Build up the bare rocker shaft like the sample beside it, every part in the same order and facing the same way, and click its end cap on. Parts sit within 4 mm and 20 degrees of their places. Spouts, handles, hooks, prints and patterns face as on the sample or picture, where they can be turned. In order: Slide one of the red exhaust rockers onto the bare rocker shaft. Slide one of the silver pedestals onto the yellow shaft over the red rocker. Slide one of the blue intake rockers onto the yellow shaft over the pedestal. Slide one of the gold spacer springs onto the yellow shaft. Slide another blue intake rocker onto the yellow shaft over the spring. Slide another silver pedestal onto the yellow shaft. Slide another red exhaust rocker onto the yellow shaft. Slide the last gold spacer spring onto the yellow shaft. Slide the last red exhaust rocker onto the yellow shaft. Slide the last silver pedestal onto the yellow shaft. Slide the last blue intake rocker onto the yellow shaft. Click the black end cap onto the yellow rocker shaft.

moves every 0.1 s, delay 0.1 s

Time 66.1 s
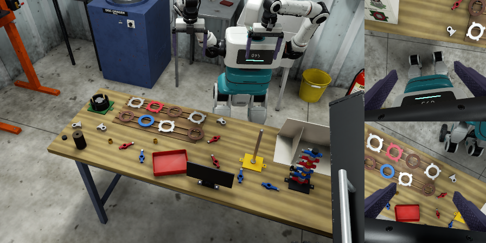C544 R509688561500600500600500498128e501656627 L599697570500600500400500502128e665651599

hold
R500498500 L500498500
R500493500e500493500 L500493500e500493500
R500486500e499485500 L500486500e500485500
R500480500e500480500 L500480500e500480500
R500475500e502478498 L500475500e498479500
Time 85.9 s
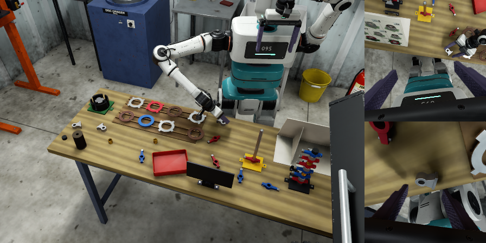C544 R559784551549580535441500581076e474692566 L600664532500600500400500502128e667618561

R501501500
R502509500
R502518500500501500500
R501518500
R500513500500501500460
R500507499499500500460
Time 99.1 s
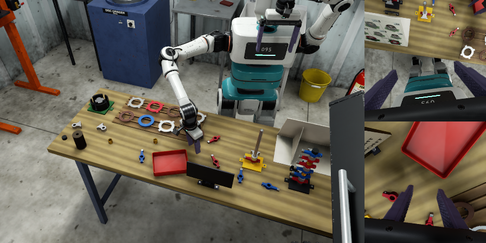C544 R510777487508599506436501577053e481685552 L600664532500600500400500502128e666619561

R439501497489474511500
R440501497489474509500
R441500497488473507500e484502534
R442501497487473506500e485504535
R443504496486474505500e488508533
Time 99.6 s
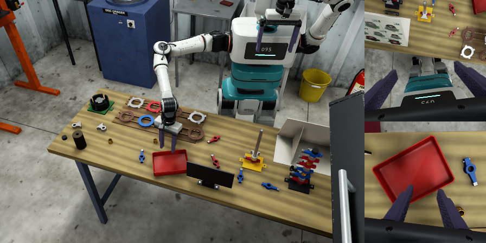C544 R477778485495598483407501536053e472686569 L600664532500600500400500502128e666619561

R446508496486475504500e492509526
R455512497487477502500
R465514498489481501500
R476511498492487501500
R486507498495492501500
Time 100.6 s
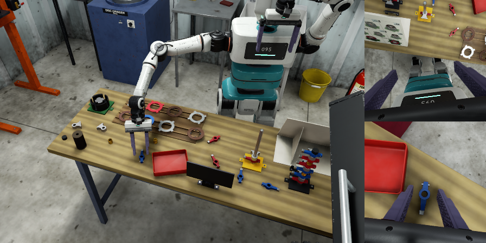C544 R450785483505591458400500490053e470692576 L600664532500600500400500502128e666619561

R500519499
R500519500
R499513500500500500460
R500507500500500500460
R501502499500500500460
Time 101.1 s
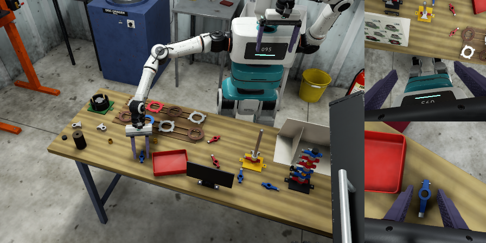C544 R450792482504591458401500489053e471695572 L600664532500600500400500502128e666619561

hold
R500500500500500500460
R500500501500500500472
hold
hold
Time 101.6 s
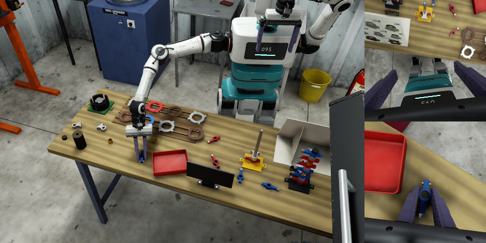C544 R450792482504591458401500489027e471695572 L600664532500600500400500502128e666619561

hold
R501493500500499500500
R505484500500498500500
R514471499500496500500
R525463498500494500500
R539463498500490500500
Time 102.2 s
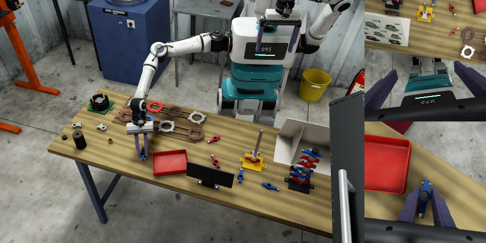C544 R454783482506591458401499485027e469691578 L600664532500600500400500502128e666619561

R550468498500487500500
R556473497500486499500
R557475497501486499500
R558476497500485499500e501492496 Le500500499
R558477498500485499500
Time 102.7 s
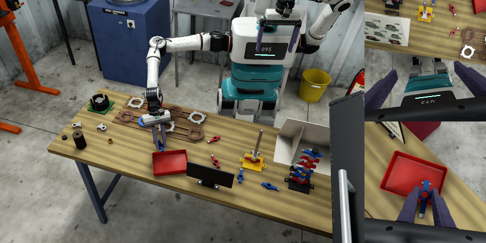C544 R486766482517591461409499459027e469688581 L600664532500600500400500502128e666619561

R557476498500485500500
R557477498501486500500
R558477497500486499500
R557477498500485499500
R557476499500485499500e509489475
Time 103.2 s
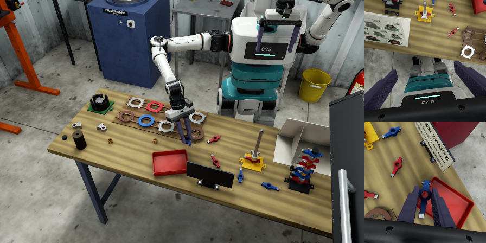C544 R514754481526591467422499437027e471684572 L600664532500600500400500502128e666619561

R557476498500486500500e511486473
R557477498500486500500e513486472
R557476498500485499500e516487470
R556476498500485499500e519486469
R556476498500486500500
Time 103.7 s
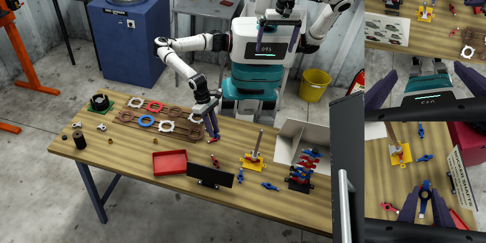C544 R549740481535591477445500417027e480676556 L600664532500600500400500502128e666619561

R556477499500486500500
R554477499500486499500
R548480499500488499500
R539484499500491499500
R527488499499493499500e517491487
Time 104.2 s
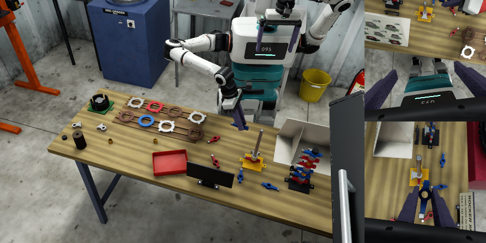C544 R575729481539591485465500406027e494670541 L600664532500600500400500502128e666619561

R516493500499496500500
R506496500
R501499500
hold
hold
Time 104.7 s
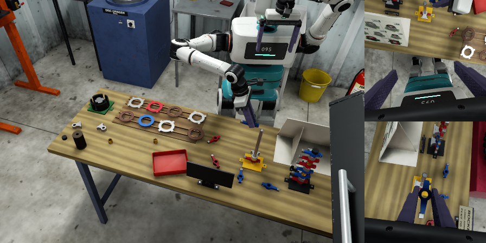C544 R581727481540591486469499405027e497668539 L600664532500600500400500502128e666619561

R510501498
R520502496501499500500
R525503494
R524503494
R517504496
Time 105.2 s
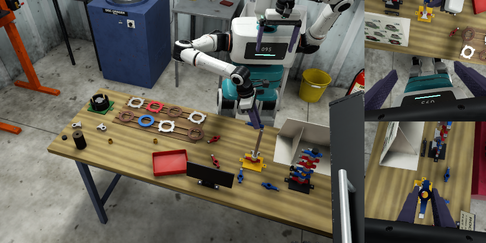C544 R589728479540591488470500405027e504668534 L600664532500600500400500502128e666619561

R510506498
R504507499500500499500
R501508500
R500511500
R500515500
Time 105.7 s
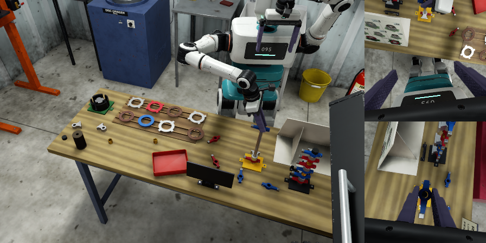C544 R593732478541591488470500405027e506670532 L600664532500600500400500502128e666619561

R500522500
R500529500
R500539500
R500547500e501517496
R500550500
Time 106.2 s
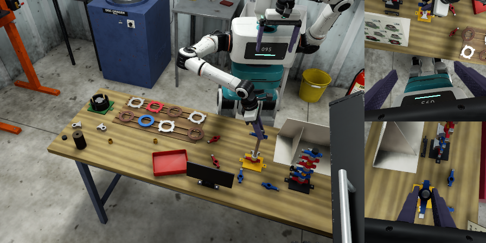C544 R593748479541591488470501405027e506678531 L600664532500600500400500502128e666619561

R499550500
R499547500
R500542500
R500530500
R500518500
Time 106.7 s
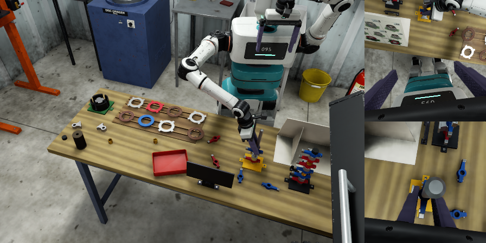C544 R593774479541591488470501405027e508690529 L600664532500600500400500502128e666619561

R500510500
R500506500500500500520
hold
R499501500
hold
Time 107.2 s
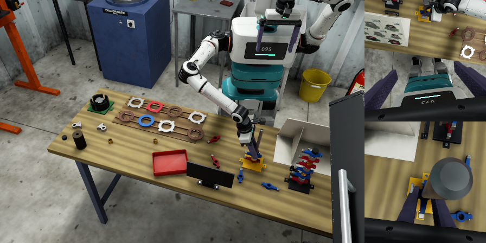C544 R593778479541590488470500404033e508691528 L600664532500600500400500502128e666619561

hold
hold
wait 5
R501499500
hold
hold
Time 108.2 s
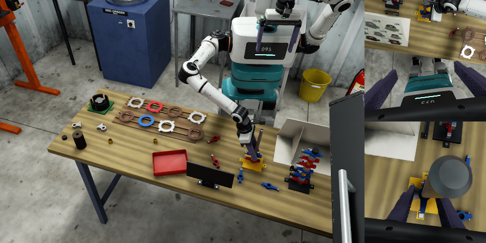C544 R593778479541590488470500405047e508691528 L600664532500600500400500502128e666619561

hold
R493497502
R483493505
R468488509500502500500
R455485513500505500500e464486526
R444489514500510500500
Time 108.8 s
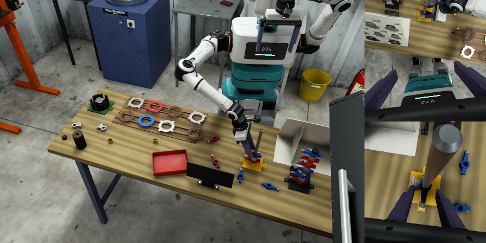C544 R583774481540590487468500405047e497687536 L600664532500600500400500502128e666619561

R438496513500515500500
R435501511501520500500
R435504510501522500500
R435505509501522501500
R434506510501523501500
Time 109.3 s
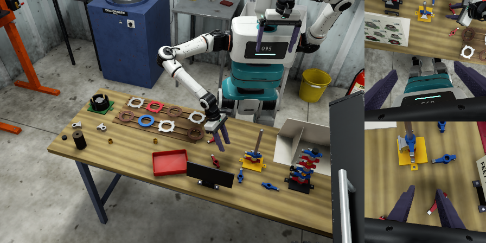C544 R548773487534590474438500421047e476687560 L600664532500600500400500502128e667618561

R434506510500523500500
R434506510500523500500
R434505510500523501500
R434506510501523501500
R433506511501523501500
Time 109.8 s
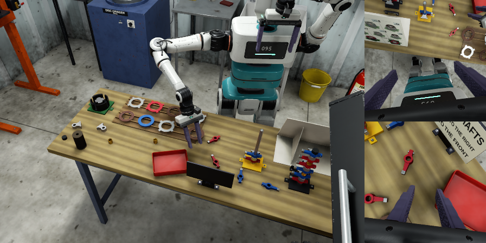C544 R508776492518591461408501460047e468689583 L600664532500600500400500502128e667618561

R433506511500523501500
R433506511500523500500
R433505511500523500500e499505521
R434505512500523501500e500505516
R434505512500523501500e500502509
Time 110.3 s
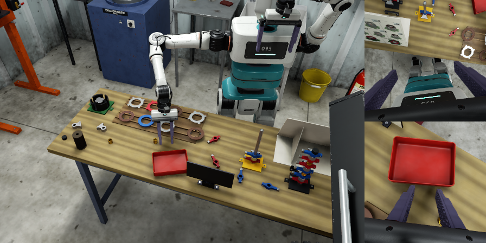C544 R474779497501591458400501499047e467691596 L600664532500600500400500502128e666619561

R433505512500523501500e500500503
R433506512500523501500e500500499
R434506513500523500500e500501495
R434506513500523500500e500500489
R434505513500523501500e500500483
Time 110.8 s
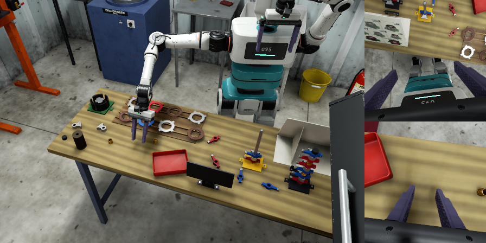C544 R437782503483591462409501542047e467691595 L600664532500600500400500502128e666619561

R436505512500522501500e501500477
R444505511501519501500e501501474
R454503508501516501500
R468502505500511501500
R482502504500507501500
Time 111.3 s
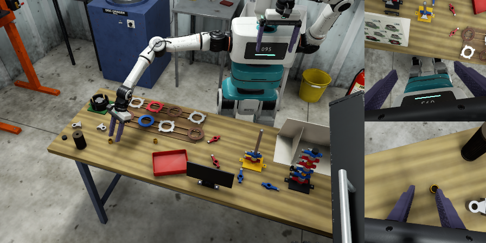C544 R405784509470591471431500572047e468692582 L600664532500600500400500502128e666619561

R492501501
hold
hold
hold
R500500500
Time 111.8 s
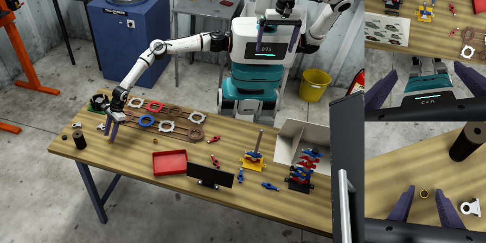C544 R403785509469591472433500574047e469693580 L600664532500600500400500502128e666619561

R500501500
R500509500
R500518499
R500518499
R500513500500500501460
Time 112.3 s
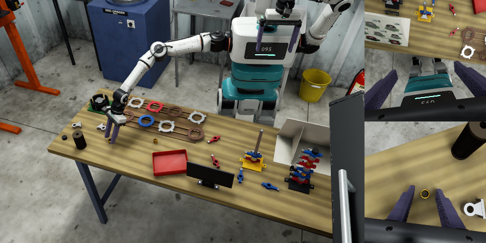C544 R403791509469591472433500574047e470695577 L600664532500600500400500502128e666619561

R500507500500500501460
R500503501500500500460
R500500500500500500460
R500500500500500500479
hold
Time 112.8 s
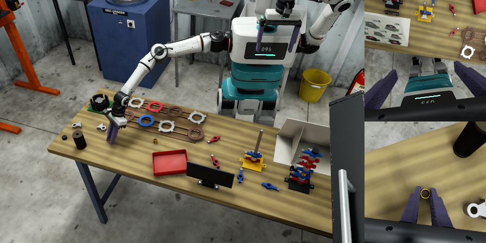C544 R403792509468591472433500574020e470696577 L600664532500600500400500502128e666619561

hold
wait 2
R502493500
R506484499500498500500
R518473497500495499500
R532467494500492499500
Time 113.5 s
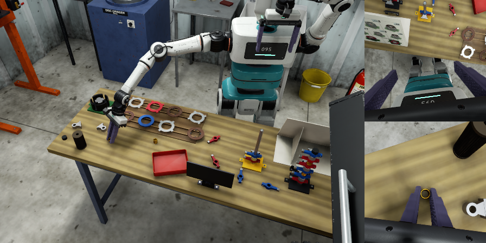C544 R407786508470591471430500571020e468692583 L600664532500600500400500502128e666619561

R545470491500489500500
R555476489500487500500
R560480489500485499500
R561481489500485499500
R561482489500485499500
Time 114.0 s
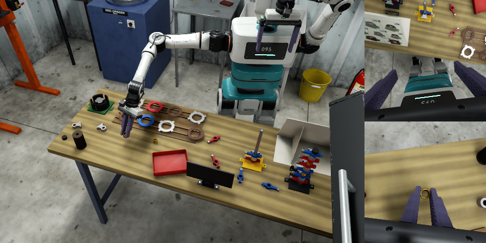C544 R436772503477590464415499552020e467691599 L600664532500600500400500502128e666619561

R562482489500484499500
R562483489500484499500
R562483489501484499500
R562483489501485499500
R562482488500485499500
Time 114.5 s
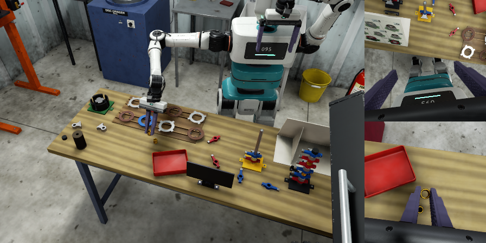C544 R470762498488590459403499525020e467690599 L600664532500600500400500502128e666619561

R562482489500485499500
R562482490500484499500
R561482490500484499500
R560482489500485500500e502492471 Le499500500
R561481489500485500500e504488466
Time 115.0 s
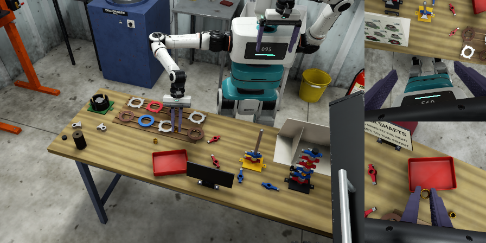C544 R501753494500590457400500499020e467688588 L600664532500600500400500502128e666619561

R561480490500485499500e507487464
R561483491501485499500e509486462
R560482490500485500500e513485459
R560481490500485499500e516484460
R561481490500485499500
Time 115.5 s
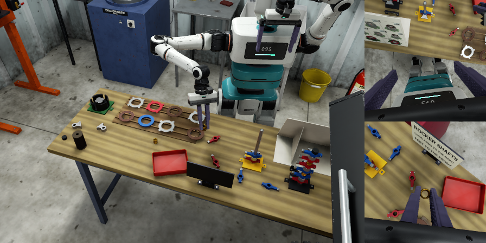C544 R535742489511591460404499471020e474679566 L600664532500600500400500502128e666619561

R561481490500485499500
R561482490500484499500
R560482491499484499500
R558482492499486499500e532484466
R551484493500488500500
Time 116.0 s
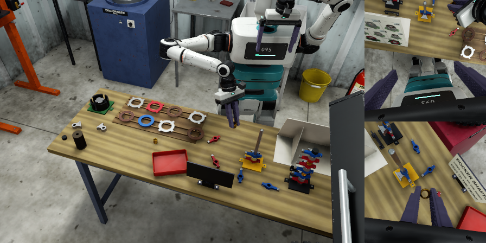C544 R568732485523591465417500444020e490671545 L600664532500600500400500502128e666619561

R542486493500489500500
R529491495499492499500
R517495498499496499500
R507497499
hold
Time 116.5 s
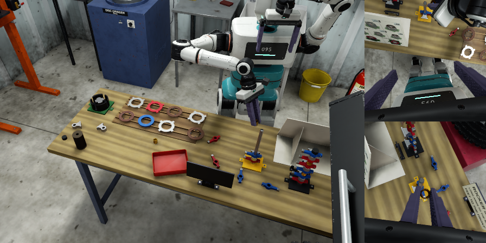C544 R586727482528591468426500433020e500668537 L600664532500600500400500502128e666619561

hold
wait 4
R499501500
hold
R500500500
hold
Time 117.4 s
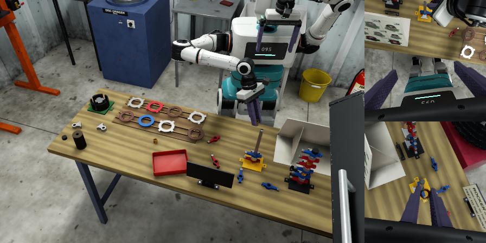C544 R586727482528591468426500433020e499668537 L600664532500600500400500502128e666619561

R501500499
R506500496
R511501493
R513503492
R513504492
R510506494
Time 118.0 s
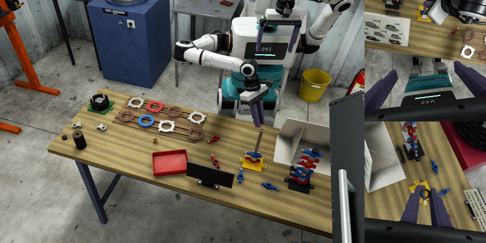C544 R591728479528591468426500433020e505669534 L600664532500600500400500502128e666619561

R506507497
R502507499
R501507500
R500510500
R500514500
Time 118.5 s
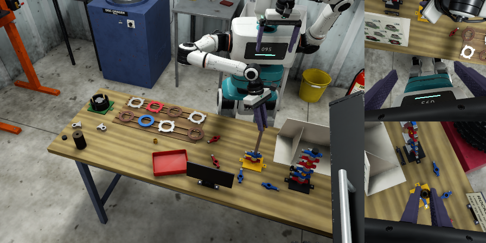C544 R593732478528591468426499433020e506670532 L600664532500600500400500502128e666619561

R500521500
R500527500e500509498
R500536500e500513497
R500542500e500519496
R500545500e502522495
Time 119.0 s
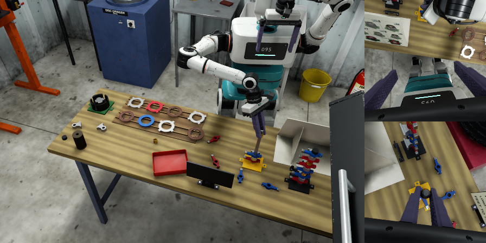C544 R593747478528591468426500433020e506678531 L600664532500600500400500502128e666619561

R500545500e502521496
R500543500e504519496
R500539500
R500528500
R500517500
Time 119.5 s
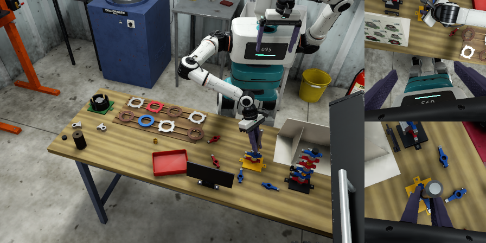C544 R593770478528591469426500433020e508688529 L600664532500600500400500502128e666619561

R500509500
R500505500501500500520
R500502500
hold
hold
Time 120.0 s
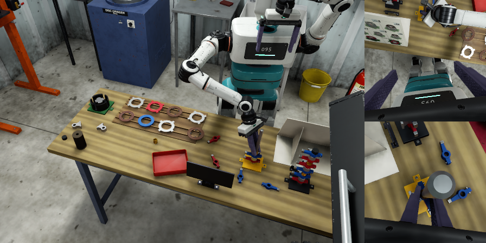C544 R593774478528591469426500433026e508690528 L600664532500600500400500502128e666619561

hold
hold
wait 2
R495497505 L505502499499495500460
R488492512 L512504497499488500460
R478485521500502500500 L522508495498478500460e520495512
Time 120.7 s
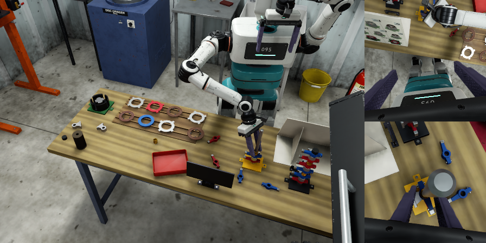C544 R591773480528591469426500433040e505689530 L602665532500600499400500496126e669619562

R467479528501505501500 L531512494497469499460e527496512
R456475527503512502500 L538513493496462499460e532501506
R448474521504520503500 L541514491496459498464e533506502
R444474516505525503500 L543516491496458497500e530508499
R442473513507528503500 L543516492497458496500e528509497
